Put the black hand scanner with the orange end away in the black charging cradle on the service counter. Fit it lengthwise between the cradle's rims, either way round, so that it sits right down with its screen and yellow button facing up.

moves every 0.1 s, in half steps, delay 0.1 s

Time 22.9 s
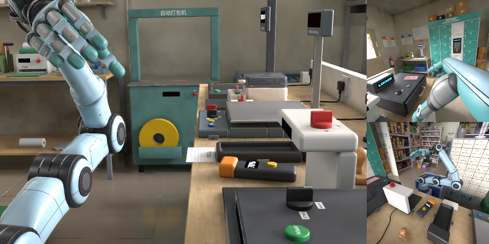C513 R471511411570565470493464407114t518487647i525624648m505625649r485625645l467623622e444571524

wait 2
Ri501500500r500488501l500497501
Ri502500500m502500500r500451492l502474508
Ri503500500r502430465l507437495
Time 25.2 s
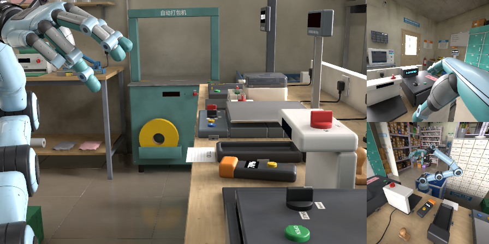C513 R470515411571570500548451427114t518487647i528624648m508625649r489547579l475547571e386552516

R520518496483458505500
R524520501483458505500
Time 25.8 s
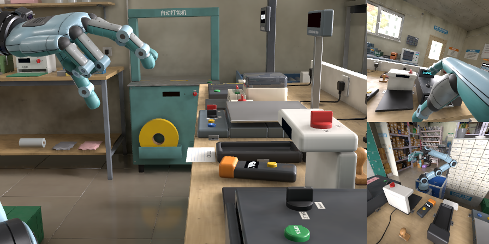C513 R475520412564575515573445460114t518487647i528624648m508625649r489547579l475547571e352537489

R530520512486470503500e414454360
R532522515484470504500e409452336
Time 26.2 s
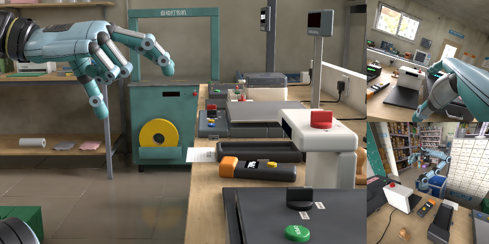C513 R480524414559578520581444480114t518487647i528624648m508625649r489547579l475547571e338528466

R544530534480464504500
R546534540478460504500
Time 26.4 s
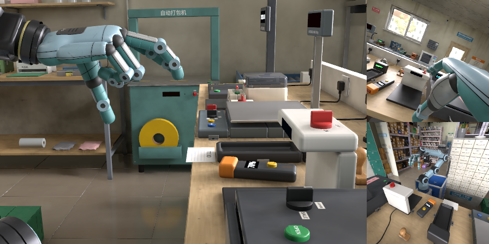C513 R483526416556580521583445492114t518487647i528624648m508625649r489547579l475547571e334524453

R548534545478460504500
R546534551476460505500
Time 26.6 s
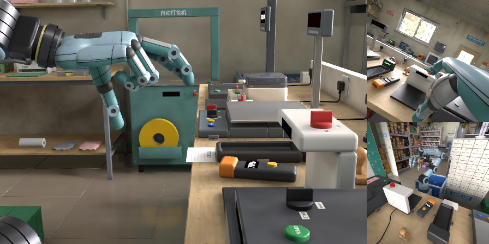C513 R487529419552583522584446505114t518487647i528624648m508625649r489547579l475547571e333518439

R546534555476462505500
R546536561475462503500
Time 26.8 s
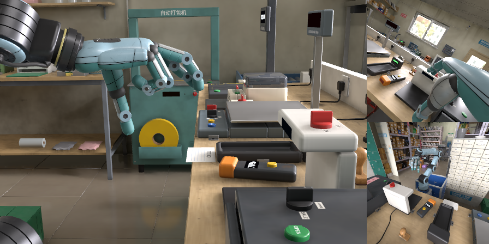C513 R491532424548585522583448520114t518487647i528624648m508625649r489547579l475547571e335512427

R546536566477462503500
R545538568475460503500
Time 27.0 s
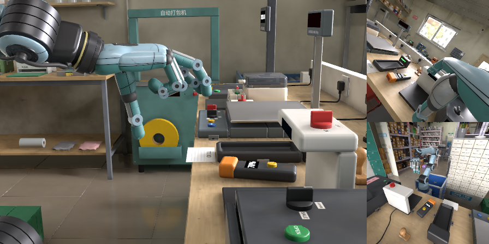C513 R495536429544588520581452533114t518487647i528624648m508625649r489547579l475547571e339506415

R543538571475460501500
R542538574475462501500
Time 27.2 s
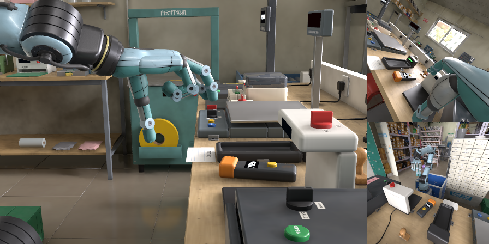C513 R499539435540590519577456546114t518487647i528624648m508625649r489547579l475547571e346501406

R540538579475462501500
R541540581475462501500
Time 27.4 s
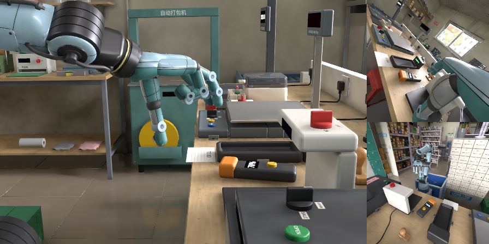C513 R503542441538591516571461559114t518487647i528624648m508625649r489547579l475547571e354496399

R540540585475462501500
R541542587475464501500
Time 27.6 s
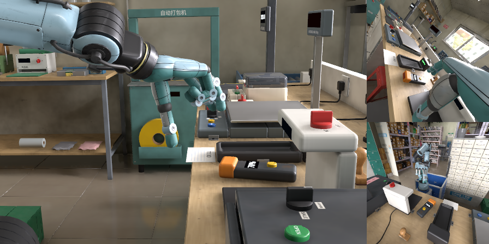C513 R506546448536593512563467570114t518487647i528624648m508625649r489547579l475547571e364491394

R542544589473464502500
R544550588472464500500
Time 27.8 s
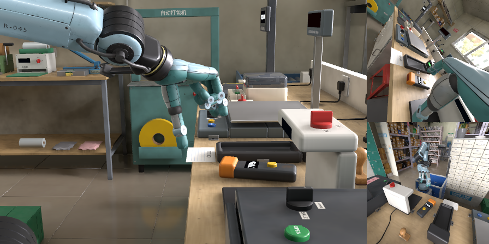C513 R510550455534594508555473579114t518487647i528624648m508625649r489547579l475547571e374487392

R546552587472464500500
R547552585473468502500
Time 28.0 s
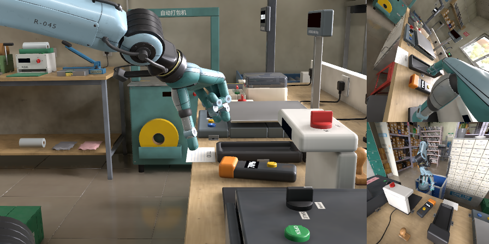C513 R513554463533594503546481587114t518487647i528624648m508625649r489547579l475547571e386483392

R546550577475472503500
R539542560479478502500
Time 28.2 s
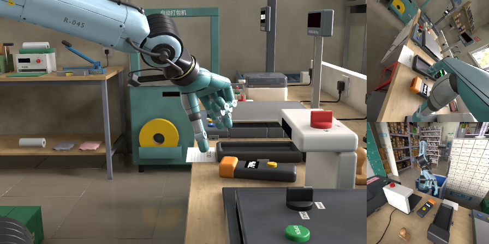C513 R517559471533595498537489592114t518487647i528624648m508625649r489547579l475547571e397480395

R530532542486484501500
R517518521
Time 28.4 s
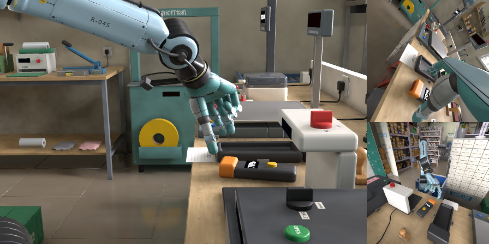C513 R521563476532595493530497595114t518487647i528624648m508625649r489547579l475547571e406479399

R507508508
hold
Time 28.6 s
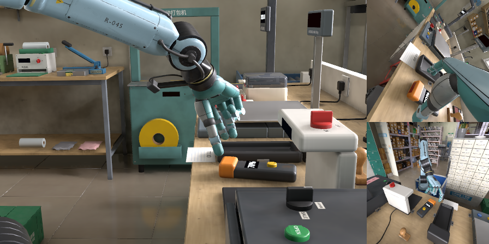C513 R523565479532594491526500596114t518487647i528624648m508625649r489547579l475547571e411478401

hold
R508514499t500501500i500497501m500499500
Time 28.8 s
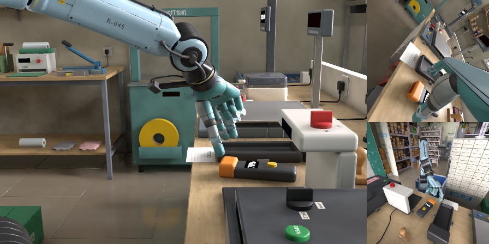C513 R523565479532594492526500597114t518487647i528624648m508625649r489547579l475547571e411478401

R514530499t500504501i500493501m500496500
R518548497t500507501i500491501m500492500
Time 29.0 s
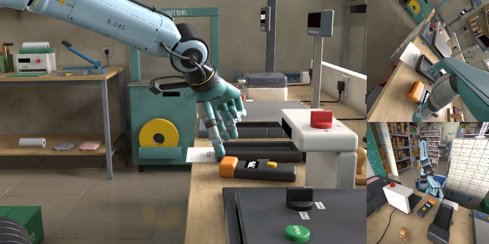C513 R524566479532594492526500597114t518488647i528622649m508624649r489547579l475547571e411478402

R514552499t500509501i500490500m500490500
R508548499t500510500i500490499m500490500
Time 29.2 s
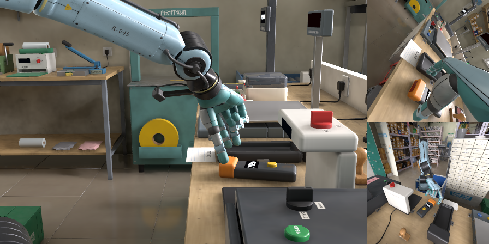C513 R526571479532594492526500597106t518493648i528615650m508619649r489547579l475547571e414479403

R504536500t500510500i500490500m500490500
Rt500511500i500490500m500489500
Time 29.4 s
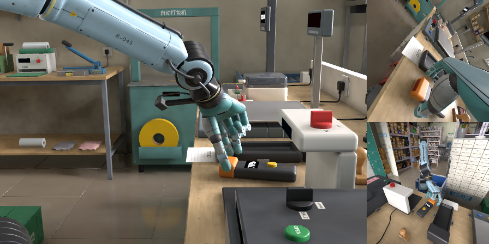C513 R526575479532595492526500596093t518499648i528608649m508612649r489547579l475547571e416479404

R500508500t500511500i500490500m500489500
Rt500511500i500490500m500489500
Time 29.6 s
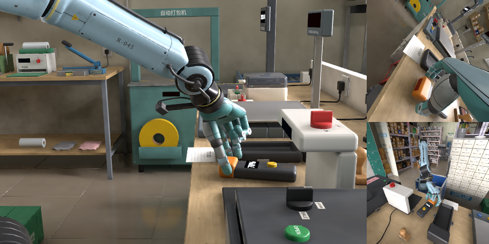C513 R527577479532594492526500596080t518506648i528602649m507605649r489547579l475547571e417479405

Rt500510500i500490500m500489500
Rt500510500i500489500m500489500
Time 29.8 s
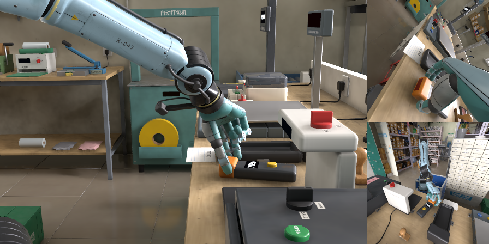C513 R526577479532594492526500596066t518513648i528596649m507598649r489547579l475547571e417479405

Rt500504500i500500499m500489500
Ri500498499m500498499
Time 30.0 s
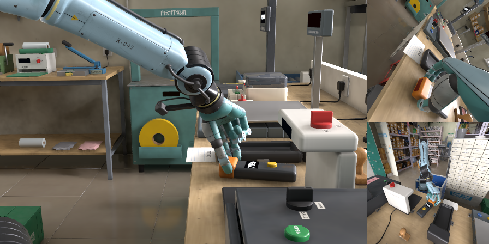C513 R526577479532594492526500596060t518514648i528592650m508593649r489547579l475547571e417479405

Rt501519498i499492499m500494498r500501497l500500497
Rt502532494i499485498m499489496r500500496
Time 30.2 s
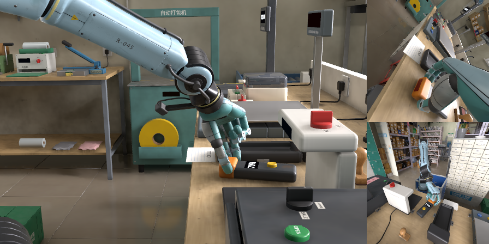C513 R526577479532594492526500597061t518514648i528593649m508592649r489547579l475547571e417479405

Rt502535493i499484498m499485496l501500497
Rt503535492i498481497m499483495r500500496l501501497
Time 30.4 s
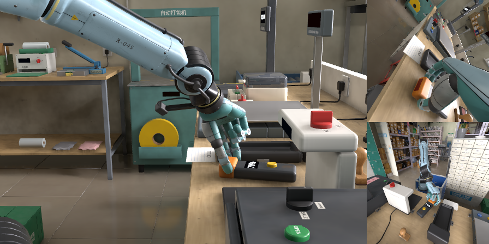C513 R526577479532594492526500596058t518516648i528592649m507593649r489548576l475547569e417479405

R500496500m500482495l501501497
R500482500t502535492r500500497l500501497
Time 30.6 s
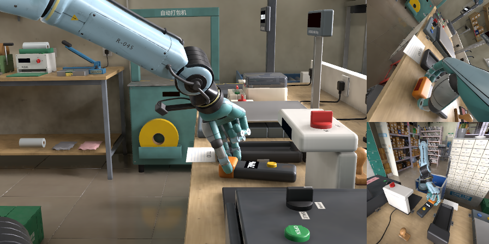C513 R526577479532594492526500596058t518517648i528592649m507592649r489548574l475547567e417479405

R501462502r500500497l500500497
R501434508500498500500
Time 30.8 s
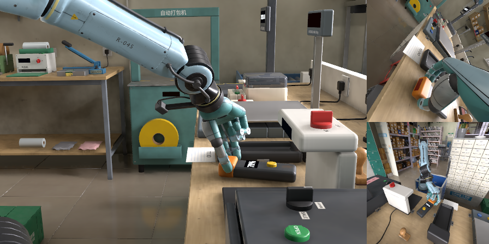C513 R526576479532595492526500596058t518517648i528592649m508592649r489548572l475548565e416479405

R504412520500496500500r499501497l500501497
R509412548499490498500
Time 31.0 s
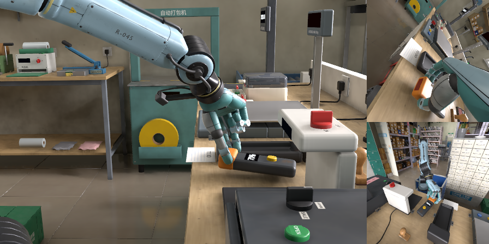C513 R526570480531595492526500597058t518517648i528592649m508592649r489548570l475548563e415479404

R513426577499484498500
R518458600500478500500r500502498l500501499
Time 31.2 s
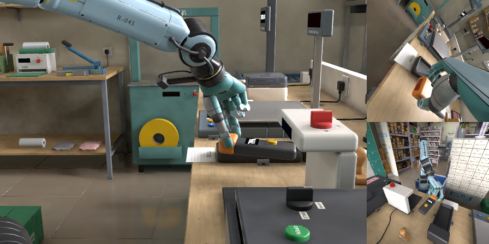C513 R527562484532594493523500597058t518517648i528592649m508592649r488548569l474549562e415478404

R518480611500476500500
R520502610500478500500
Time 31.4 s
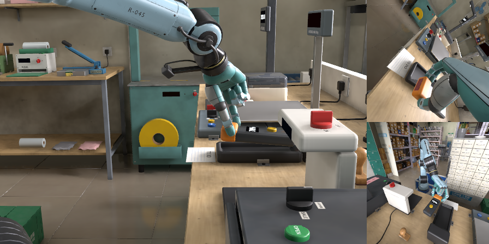C513 R529558493532595495516500599058t518517648i528592649m508592649r488549568l474549561e420477406

R518514598502482499500r500502499
R512528568502488499500
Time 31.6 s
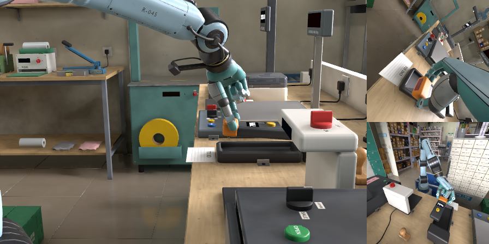C513 R531559503532595496509501600058t518517648i528592649m508592649r488550567l474550561e426478411

R506534536
R503526514
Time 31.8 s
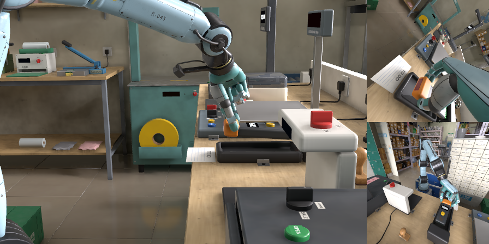C513 R532561509532595498506501600058t518517648i528592649m508592649r488551567l474550561e431479415

hold
hold
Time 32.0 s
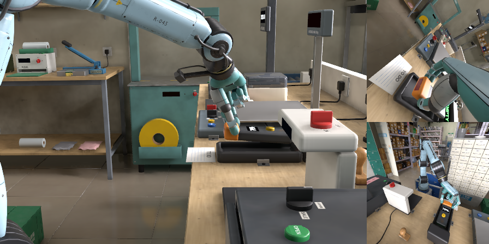C513 R532564510532595498505500600058t518517648i528592649m508592649r488551567l474550561e433479417

hold
R499508498
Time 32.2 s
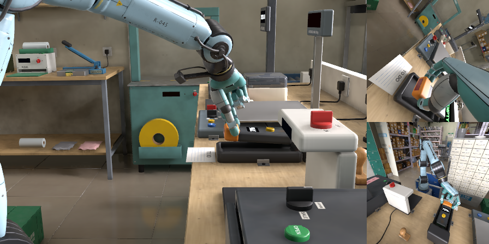C513 R532564510532595498505500600058t518517648i528592649m508592649r488551567l474550561e433479417

R499518498
R500530500
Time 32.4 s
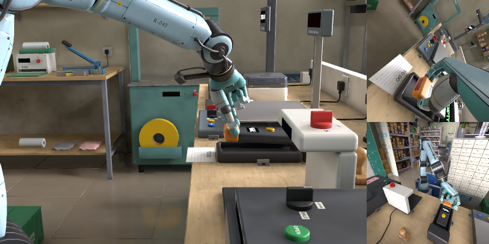C513 R532565510532595498505500600058t518517648i528592649m508592649r488551567l474550561e433479417

R500532500
R498534501499498498500
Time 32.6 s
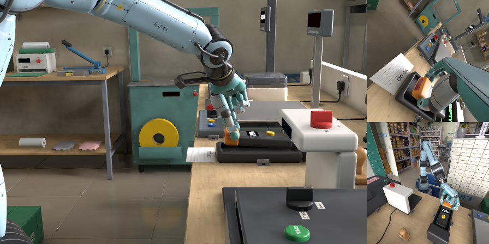C513 R532568510532595498506500600058t518517648i528592649m508592649r488551567l474550561e433480417

R498532501
R498524501
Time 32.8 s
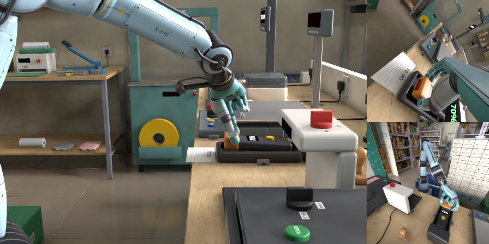C513 R532571510533595498505500600058t518517648i528592649m508592649r488551567l474550561e434480418

R499516498
R499508498
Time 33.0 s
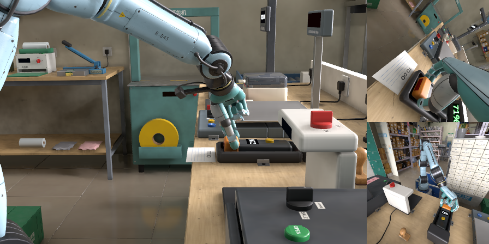C513 R532573510533594498505500600058t518517648i528592649m508592649r488551567l474550561e435480418

hold
hold
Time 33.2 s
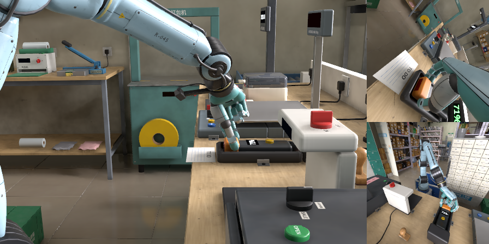C513 R532573510533594499505500600058t518516648i528592649m508592649r488551567l474550561e435481418

hold
R501500502t500518498i500491499m500491498
R501496502t500501500i500500501m500500501
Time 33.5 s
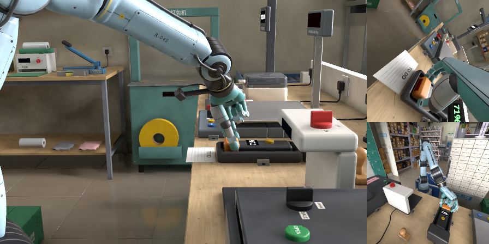C513 R532574510533594499505500600058t518516648i528592649m508592649r488551567l474550561e435481418

R501488502t500499500i500501500m500501500
R500474500
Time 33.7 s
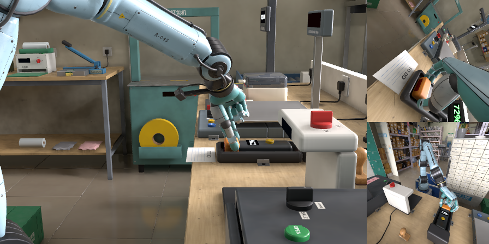C513 R532573510533594499505500600059t518515648i528592649m508592649r488551567l474550561e435481418

R499454498t500501500i500502500m500501500
R496434495t500500499i500501500m500501500
